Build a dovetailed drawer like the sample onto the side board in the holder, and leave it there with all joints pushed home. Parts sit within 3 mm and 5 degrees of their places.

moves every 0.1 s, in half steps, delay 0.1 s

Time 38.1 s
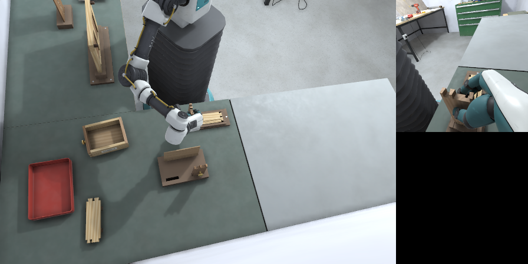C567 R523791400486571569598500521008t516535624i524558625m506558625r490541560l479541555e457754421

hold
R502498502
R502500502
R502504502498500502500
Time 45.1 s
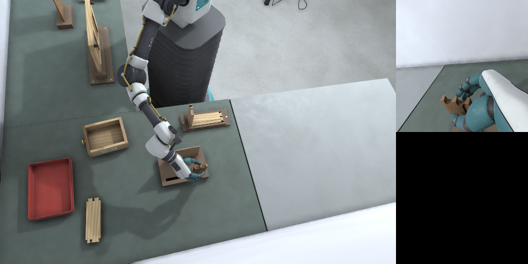C567 R535789331580557519524500403030t515524625i524569626m506569625r490541566l478539559e457752419

hold
Rt500506500i500494500m500495500
hold
Rt500506500i500494500m501495500
Rt500505500i500494500m501495500
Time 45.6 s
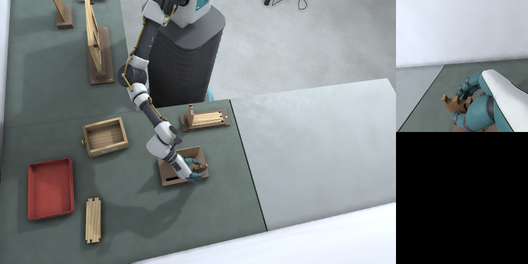C567 R535789331580558519524500403020t515529625i524564626m506565626r490541566l478539559e457752419

Rt500505500i500494500m500495500
Rt500505500i500494500m500494500
Rt500505500i500494500m500494500
Rt500501500i499498500m500494500
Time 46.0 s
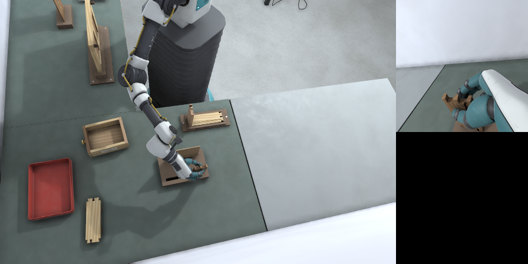C567 R535789331580558519524499403010t515533625i524558626m506559626r490541566l478539559e457752419

Rt500502499i499497499m500499499
Rt500508497i499496498m500498498r500500499
Rt500509497r500500497l501500498
hold
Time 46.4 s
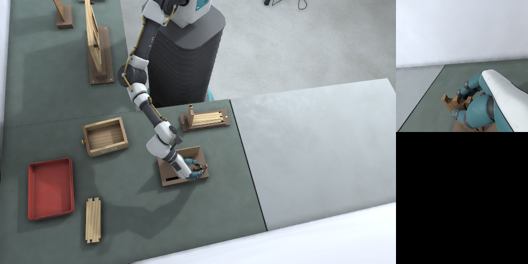C567 R535789331580558519524500403008t515533625i524557626m507557625r490541565l478539559e457752419

Rt500507498r500500497l501500497
Rm499497499r500500497
hold
Rr500501498l500501498
R502488502
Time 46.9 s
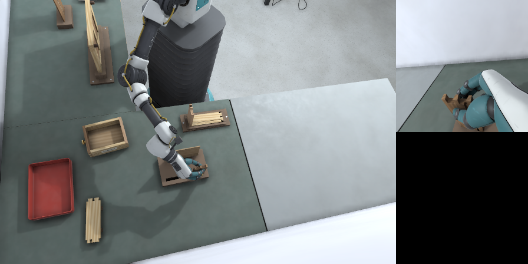C567 R535789331580558519524500403008t515534624i524557626m506557625r490541561l479539556e457752419

R502476502
R500464504
R500456504
R507448507500498500500
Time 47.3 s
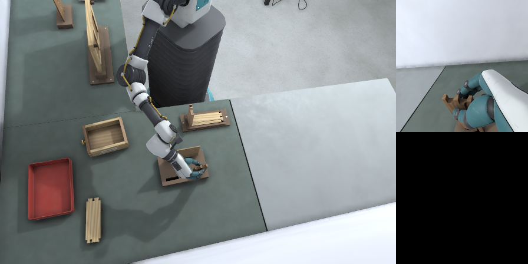C567 R535785331580558519524500403008t515534624i524557626m506557625r490542560l479540554e455750419

R523442513500494500500
R548450521500488500500
R577462533500480500500
R598474543500474500500
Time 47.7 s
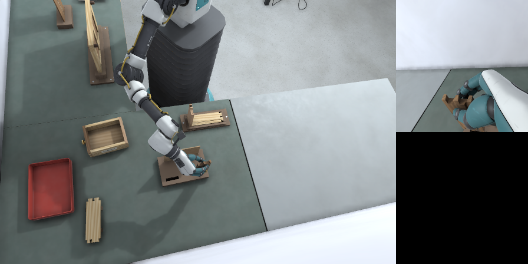C567 R541776334578558523529500404008t515534624i524557626m506558625r490542560l479540554e458750417

R603478550500470500500
R590476560500466500500
R563472569500462500500
R525470579498460500500
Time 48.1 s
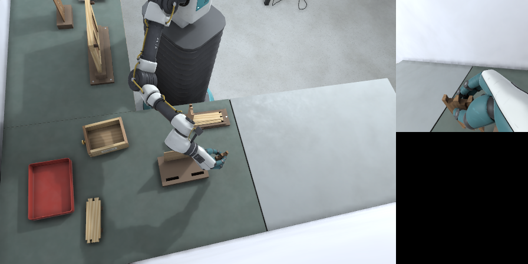C567 R559773344572558539548500412008t515534624i524557626m506558626r490542560l479540554e471755416

R489470583498460500500
R457474584500464500500t502507499
R433476577500468500500
R426480568500472500500
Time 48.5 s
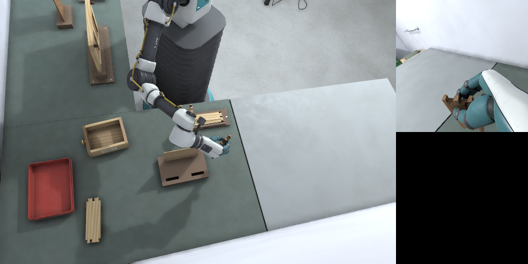C567 R556768360560558555568499427008t515534625i524557626m506558626r490542560l479540554e459749416

R429482557502478500500
R445486544502482500500
R458488534502486500500
R473492523
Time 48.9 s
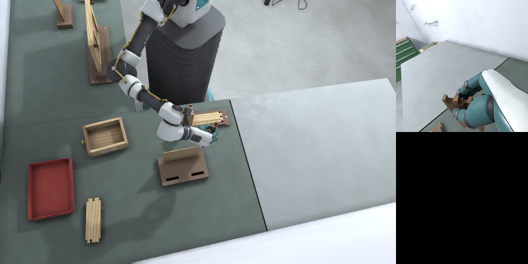C567 R544766370552558563577500437008t515534625i524557626m506558626r490542560l479540554e447739415

R487494513500496500500
hold
hold
hold
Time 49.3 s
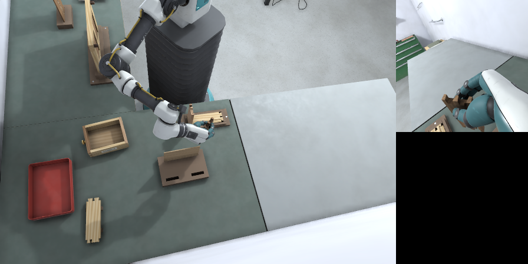C567 R541765373549558565580499440008t515534625i524557626m506558626r490542560l479540554e443733415

B500500502
B504496512
B511491528
R502500496 B517487544
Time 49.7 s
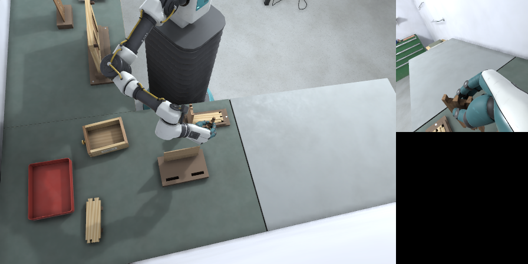C567 R546764373547558566582499443008t515534625i524557626m506557626r490542560l479540554e447733410

B520484552
B518485549
B513489537
B506495518
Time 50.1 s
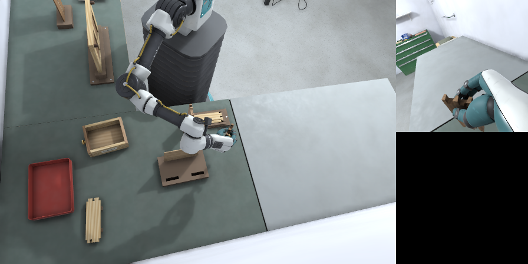C567 R567766366537557573589500454008t515534625i524557626m506558626r490542560l479540554e463733393

hold
hold
hold
hold
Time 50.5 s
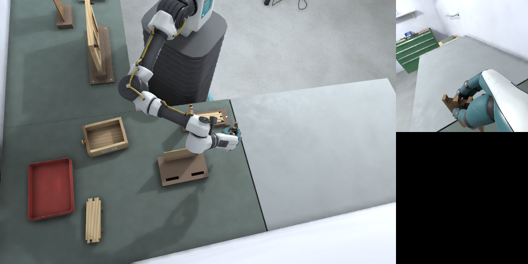C567 R567764369537558573589499455008t515534625i524557626m506558626r490542560l479540554e463732392

hold
hold
hold
hold
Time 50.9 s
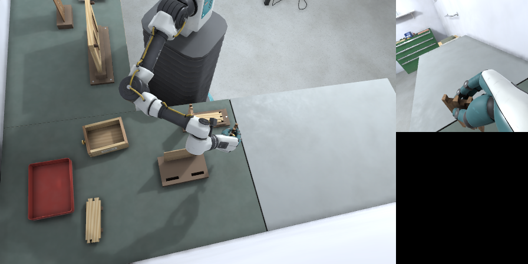C567 R568765367537558573589500455008t515534625i524557626m506558626r490542560l479540554e464733392

hold
hold
R500500514500494500500
R499504526500488500500
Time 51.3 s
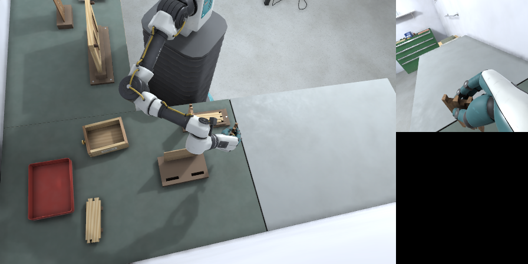C567 R567765368536558573590500456008t515534625i524557626m506558626r490542560l479540554e464734392

R499508542500482500500
R500510550498476502500
R499512564498470502500
R500514572498466502500
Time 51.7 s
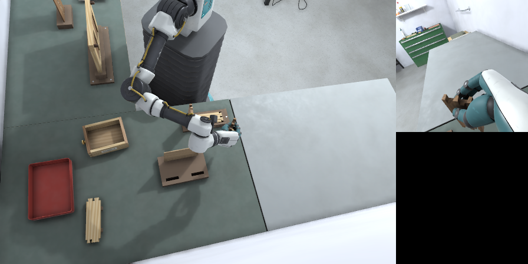C567 R567767376527558577594500467008t515534625i524557626m506558626r490542560l479540554e465736393

R500516576500464502500
R499518578500464502500
R499518580498462502500
R499518582498462502500
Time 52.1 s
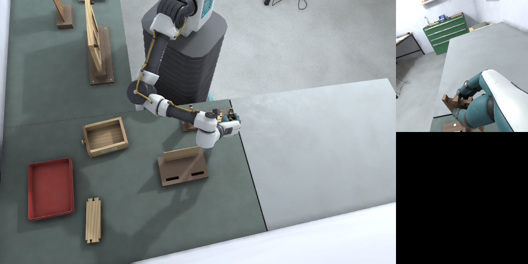C567 R566771391507559581600501490008t515534625i524557626m506558626r490542560l479540554e470745396

R499518578498464500500
R498520572500468502500
R500530558500472502500
R501538544500480502500
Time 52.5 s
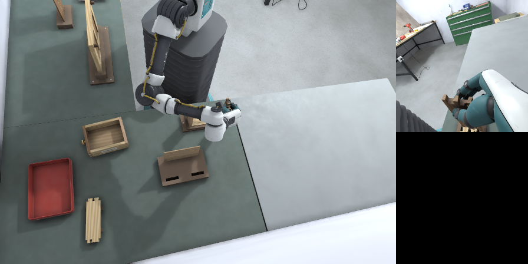C567 R565777406486559579599502516008t515534625i524557626m506558626r490542560l479540554e479758403

R501540526500488500500
R499534512
R500518504
R500504502498500500500
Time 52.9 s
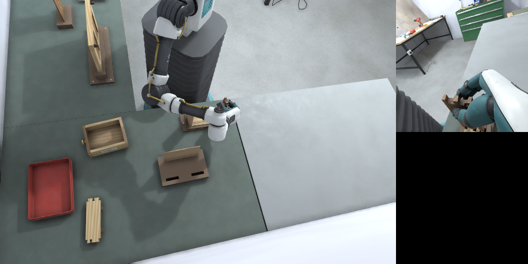C567 R564784409482559579598502521008t515534625i524557626m506558626r490542560l479540554e483763407

hold
hold
R502500502
R502504500498500500500
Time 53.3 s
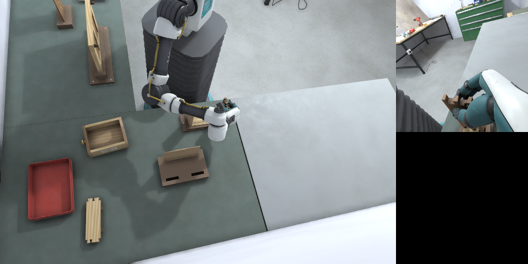C567 R565784409482560578598502521008t515534625i524557626m506558626r490542560l479540554e483763407

R502504500
R502502502
hold
R500500502
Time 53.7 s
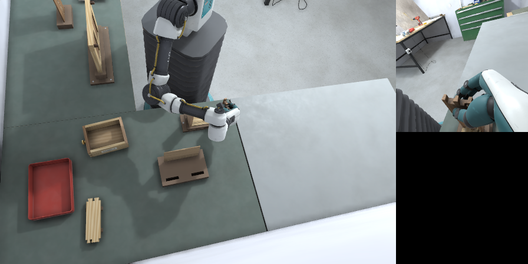C567 R565785409482560578598502521008t515534625i524557626m506558626r490542560l479540554e483763408

hold
hold
R500498502
R500500502
hold
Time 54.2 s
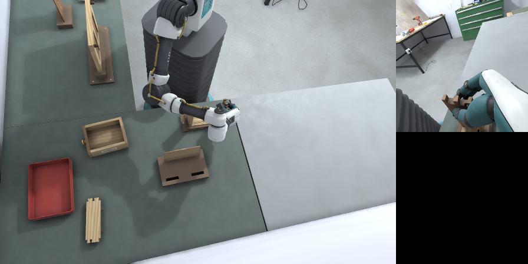C567 R565786409482560578598502521008t515534625i524557626m506558626r490542560l479540554e483763408

R502500504
R502500504
R500500502
hold
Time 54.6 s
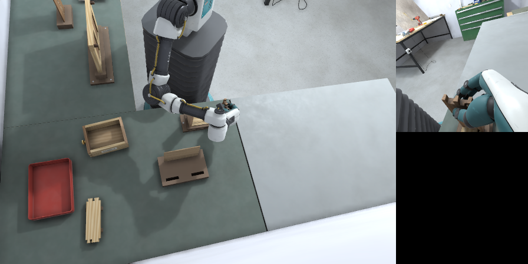C567 R565786409482560578598502521008t515534625i524557626m506558626r490542560l479540554e483764408

R500498502
hold
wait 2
R500500502
R500504502
